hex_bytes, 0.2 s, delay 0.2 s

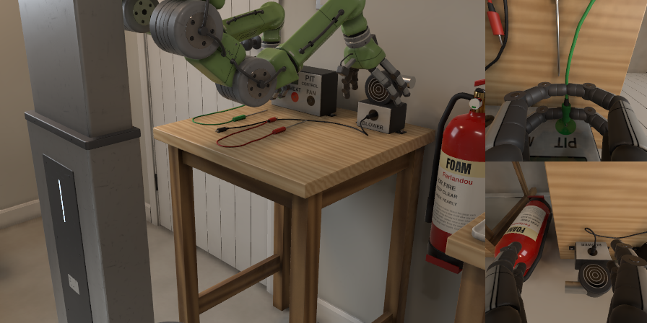R 322 314 1286, 38 88 28, -67 6 74, 126, tips 18 -74 147, 18 74 147, -18 74 147, -18 -74 147. L 84 421 1653, 0 100 0, -69 0 73, 0, tips 19 5 129, 18 -5 129, -18 -10 128, -18 11 128. Base. Camera 454, 0 36 93, 100 1 0

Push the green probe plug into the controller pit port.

8037FF7FC8008008000008008008008008008008008008008008008007A27FC7FE800800800FFF800800800800800800800800800800800800800800800
